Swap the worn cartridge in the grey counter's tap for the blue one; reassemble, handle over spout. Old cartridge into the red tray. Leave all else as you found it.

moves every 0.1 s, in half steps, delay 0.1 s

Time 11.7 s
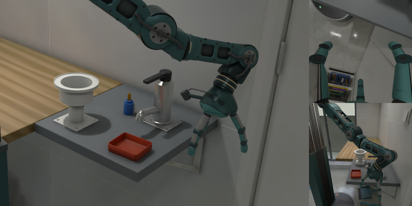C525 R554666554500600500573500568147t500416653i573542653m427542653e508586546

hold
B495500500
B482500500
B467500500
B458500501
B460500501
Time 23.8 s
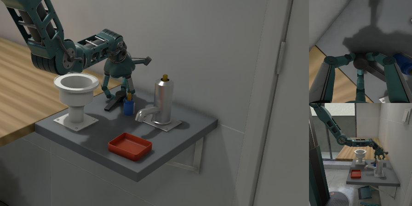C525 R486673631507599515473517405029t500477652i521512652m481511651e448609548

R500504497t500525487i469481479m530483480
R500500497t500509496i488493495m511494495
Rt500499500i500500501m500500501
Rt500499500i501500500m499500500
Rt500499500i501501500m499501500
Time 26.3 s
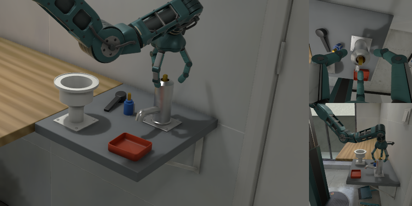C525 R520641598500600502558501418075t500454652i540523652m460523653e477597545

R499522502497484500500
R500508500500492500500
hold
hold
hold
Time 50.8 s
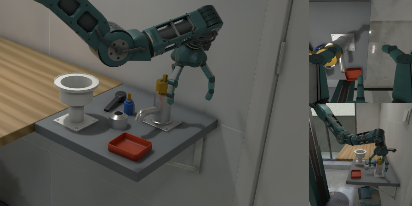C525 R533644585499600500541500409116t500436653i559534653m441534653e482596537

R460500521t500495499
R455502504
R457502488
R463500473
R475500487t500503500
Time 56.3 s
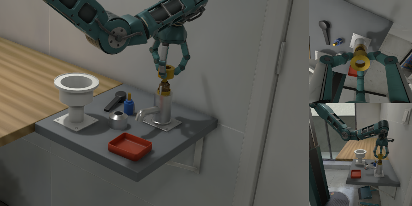C525 R520633598500600500567500425039t500471651i524514652m477514651e480592547

R498474469500534500500
R499490450500534500500
R497516436500534500500
R496536430500534500500
R498552434500534500500
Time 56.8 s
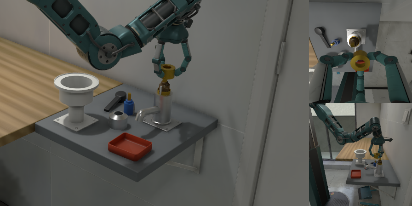C525 R520631586500600501539500408039t500471651i524514652m477514651e476600540

R499562444497534500500
R497568453497534500500
R498574462500534500500
R498578469501534498500
R498580476498534499500
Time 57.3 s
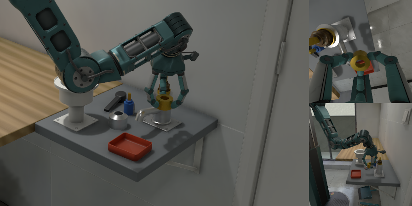C525 R519649572499600500507500400039t500471651i524514652m477514651e465610528

R500576483498534499500
R500570490501534498500
R499554494501530498500
R498536499500526500500
R500528500
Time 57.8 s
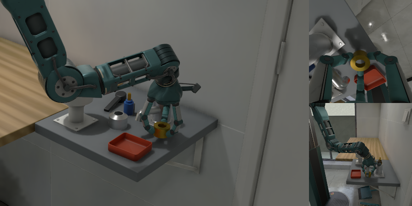C525 R519667569500600500477500403039t500471651i524514652m477514651e456615523

R500526500500504500500
R500518500
R500510500
hold
R500504500
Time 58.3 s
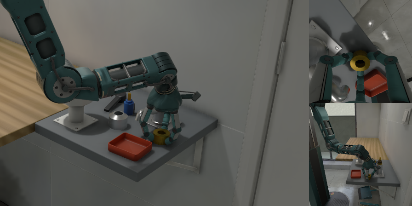C525 R519672569500600500473500404039t500471651i524514652m477514651e455615523

R500504500500500500500
hold
Rt500521491i468481480m531483481
R498502499t500507497i488493495m512494495
R498500499t500499500i500500501m500500501
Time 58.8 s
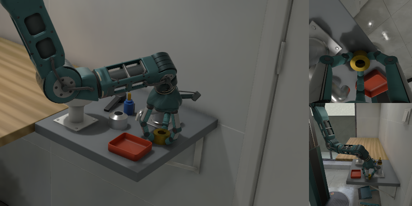C525 R519672569500600500473500404039t500471651i524514652m476514651e455615523

Rt500499500i501500500m499500500
Rt500499500i501501500m499501500
Rt500499499i501501499m499501499
R500498500t500495500i506503500m494503500
R500486500t500491501i508505500m492505500
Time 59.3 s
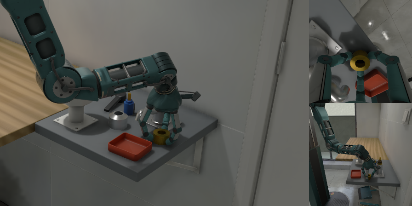C525 R519672569500600500473500404046t500467651i527516652m474515652e455615523

R500472500t500494501i506504500
R500456500t500498501m497502500
R500442503
R501424506500502500500
R500412510
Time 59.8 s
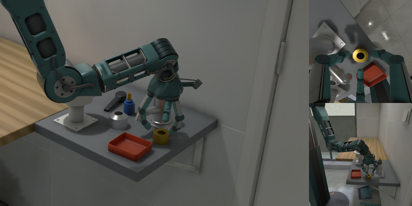C525 R519661569500600500472500404061t500461652i534520652m467519652e455615523

R500408520
R501406533
R501412546
R500420557
R501432570
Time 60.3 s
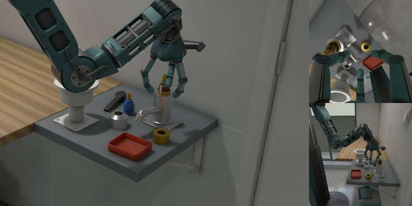C525 R519636578500600500472500404061t500461652i534520652m467519652e463611530

R502446578
R502472576
R502500566500502500500
R499528542
R499550519
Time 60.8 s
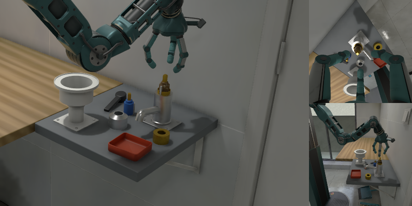C525 R520629597500600499471499404061t500461652i534520652m467519652e470602543

R499564504
R500566500
R501552498
R501534498
R500516500
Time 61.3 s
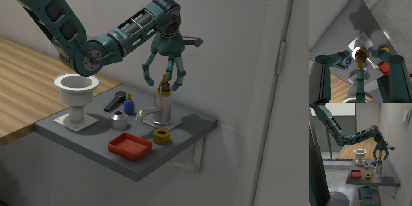C525 R520644598500600500471500404061t500461652i534520652m467519652e466605541

hold
hold
hold
R500502500t500504500i496498500m503498500
hold
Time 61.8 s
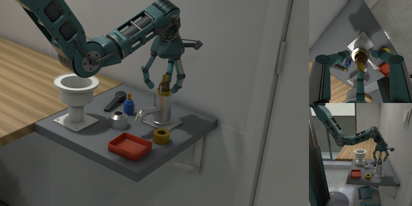C525 R520645598500600500471500404060t500461652i534520652m467519652e466606541

R500502500t500504500i496498500m504498500
Rt500504500i496498500m503498500
Rt500504500i496498500m503498500
Rt500504500i496498500m503498500
Rt500504500i496498500m503498500
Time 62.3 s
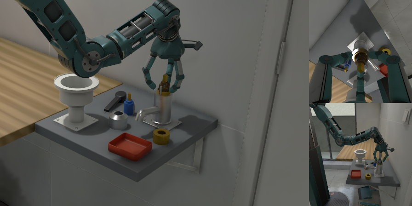C525 R520645598500600500471500404047t500468652i528516652m472516652e466606541

Rt500504500i496498500m503498500
Rt500504500i496498500m503498500
Rt500504500i496498500m503498500
Rt500504500i496498500m503498500
Rt500504500i496498500m503498500
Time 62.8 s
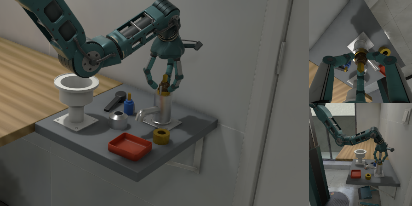C525 R520645598500600500471500404035t500475652i522513652m476514652e466606541

Rt500504500i496498500m503498500
Rt500504500i496498500m503498500
Rt500499500i501500500m503498500
Rm503498501
Rt500506498i492495497m506497498
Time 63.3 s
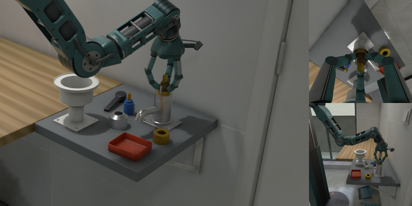C525 R520645598500600500471500404029t500477652i520512653m480511652e466606541

Rt500519492i476486487m521488488
Rt500526487i468482479m529484480
R500498500t500524487
R500490500
R500482500
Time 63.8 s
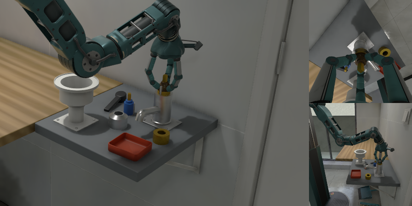C525 R520645598500600500471500404024t500480652i518511652m482510652e466606541

R500470500t500526485i467481475m530482477
R500462500t500529482i464479471m534481473
R498456499t500532480i461478467m536479469
R498450496i461478467
R491462481500504500500i461478467m536479470
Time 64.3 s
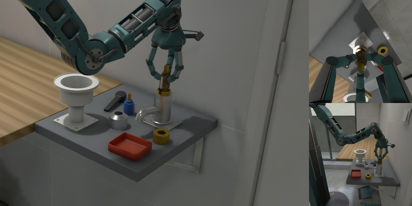C525 R520636598500600500471500404023t500480651i518510652m483510651e467604542

R482478464499506502500t500528483i463479472m533481475
R469494440499506502500t500531480i461478467m536480471
R463504421500506500500i461478467
R458514412500508500500i460478467
R456520411499508502500i460478467
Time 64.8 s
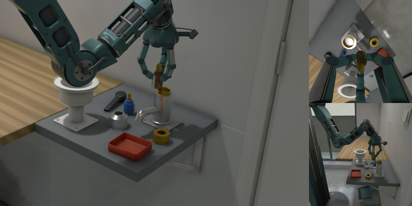C525 R513633584501600501466501406023t500480651i518510652m483510651e462609535

R457526414499508502500
R460532419499508502500
R463544421497508500500
R466552428497506500500t500529482i462479470m534481474
R471562442500506500500t500524487i468483478m528485482
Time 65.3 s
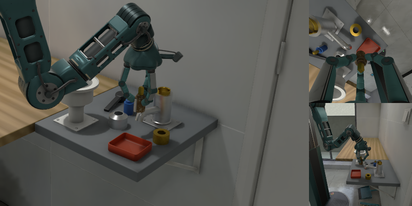C525 R502642561500600500459500409023t500480651i518510652m483510651e446618520

R479568457500506500500t500522488i469484479m526486483
R488558476497506500500i469484479m526486483
R496538492t500523488i469484479m526486483
R501518498500502500500i469484479m526486483
Ri469484479m526486483
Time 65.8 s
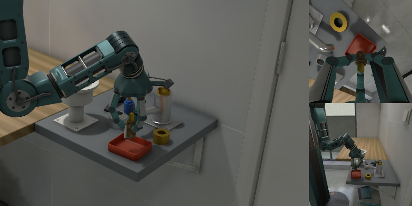C525 R497656553500600500455500411024t500480651i518511652m483510651e433620512

R500500500i469484479m526486483
Ri469484479m526486483
R500502500i469484479m526486483
R500514497i469484479m526486483
R498526496i469484479m526486483
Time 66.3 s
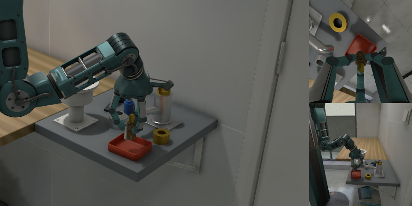C525 R498657553500600500454500411024t500480652i518511652m483510651e432620512

R499536494i469484479m526486483
R501540496i469484479m526486483
R500534497i469484479m526486484
R498522499i469484479m526486484
R500510500i469484479m526486484
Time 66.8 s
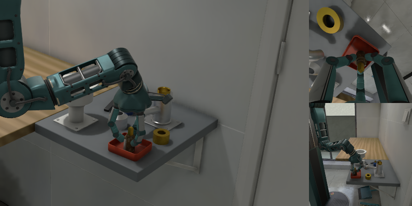C525 R498666551500600500454500411024t500480651i518511652m483510651e430620511

Rt500525486i467483477m528485481
Rt500528484i464481473m532483478
Rt500530481i461480468m535481473
Rt500525486i467483477m529484480
R498502499t500509496i488494494m511494495
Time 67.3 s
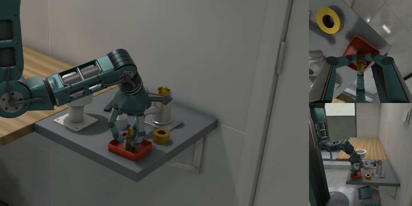C525 R498666552500600500454500411023t500480651i518510652m483510651e430620511

R498500499t500499500i500500501m500500501
R500500500t500499500i501500500m499501500
R500500500t500499500i501501500m499501500
Rt500498499i501501499m499501499
R500500500500498500500t500494500i505503500m495503500
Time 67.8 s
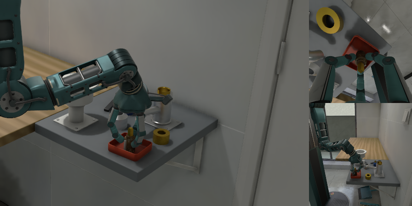C525 R498666552500600500454500411029t500478652i521512652m480511652e430620511

R500494500500494500500t500487500i511506500m489506500
R500488500500488500500t500489501
R500480500500478500500i506503500
R500472500500470500500
R500466500500466500500
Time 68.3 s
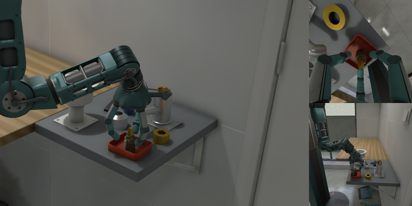C525 R497663551500600500466500406053t500465652i531518652m470517652e431620511

R500466500500464500500
R502464501500464500500
R502462501499464502500
R500466510499464502500
R498476523500464500500
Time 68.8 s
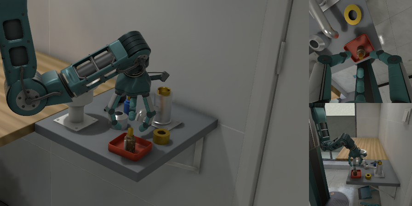C525 R498653552500600500500500400054t500465652i531518652m469518652e438619514

R495484544500464500500
R496488559499464502500
R496490566500464503500
R495494568502464501500
R495496568500464500500
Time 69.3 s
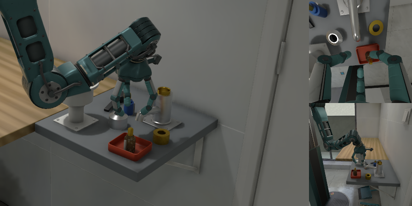C525 R496649566500600500534500406054t500465652i531518652m469518652e448617520

R496498566500464500500
R494498565502464501500
R494500565502464501500
R496500566502464501500
R496502566500464500500
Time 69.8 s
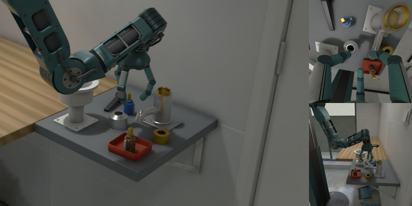C525 R495649584500600499564500423054t500465652i531518652m469518652e456613531

R496504566501464498500
R496506566503464500500
R494508565502466501500
R496510564500466500500
R498512550500464500500
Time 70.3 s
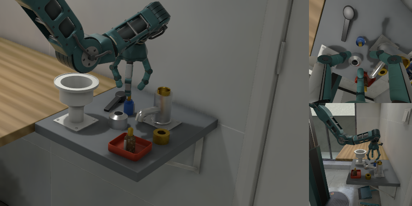C525 R494651602500600500586500449054t500465652i531518652m469518652e463605545

R498514533500466500500
R498516516502476501500
R498514506503484500500
R500508500
R501502498500498500500
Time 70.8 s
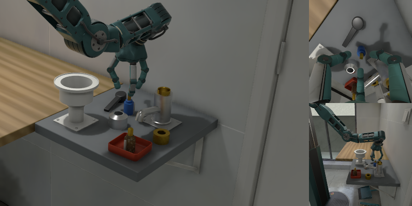C525 R493655609500600500596500471054t500465652i531518652m469518652e467598554

R501502498
hold
Rt500502500i498499500m501499500
R500504500500496500500t500505500i496498500m503498500
R501510498500488500500i496498500
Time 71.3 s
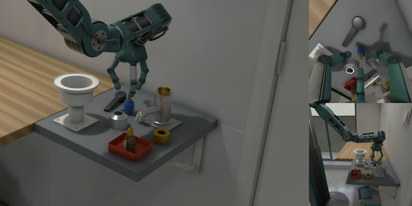C525 R493655609500600500596500471052t500466652i530517652m470517652e467598554

R503518500500480500500t500504500i496498500m503498500
R504526501500472500500t500504500i496498500m503498500
R504536501500468500500t500504500i496498500
R504540501500470500500t500504500i496498500m503498501
R500536500500478500500t500504500i496498500m503498501
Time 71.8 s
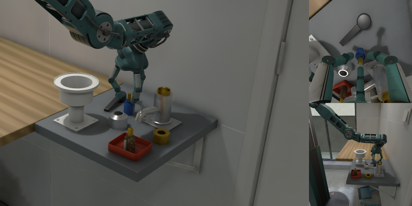C525 R494662609500600500600500494039t500473652i524514652m474515652e470593558

R500528500501486498500t500504500i496498500m504498500
R498516499501492498500t500504500i496498500m505497500
R500504500t500504500i496498500m505497500
Rt500504500i496498500m504497500
Rt500505498i493496497m507496497
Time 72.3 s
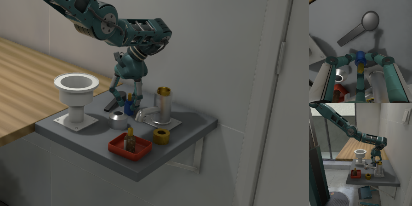C525 R494667609500600500600500504028t500478653i519511653m480512653e472589561

Rt500518491i477487486m523487486
R500500500t500529482i465480472m536479472
R500488500t500532479i462478467m539478467
R498478499500502500500t500531480i462478468m538478468
R498478499500512500500t500530481i463479469
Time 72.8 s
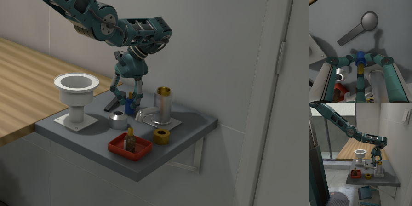C525 R494666609500600500600500503023t500481651i517510651m481511652e471589561

R500484500499522502500
R501486498499528502500
R501484498500532500500
R501484498500534500500
R503480500500536500500
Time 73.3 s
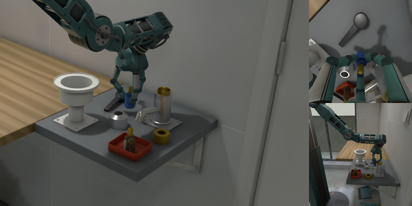C525 R494661609500600500598500480023t500481651i517510651m481511652e469595556

R504478498500536500500
R504476498500536500500
R507474498500536500500
R508472496500536500500
R511472495500536500500
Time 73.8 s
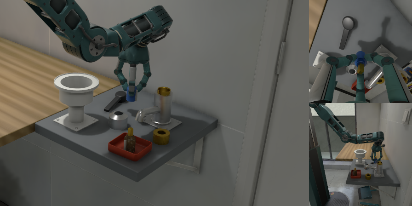C525 R496654608500600500585500448023t500481651i517510651m481511652e466600551

R511470495500536500500
R514470495500536500500
R515474493500536500500
R518474493501536498500
R519474491500536500500
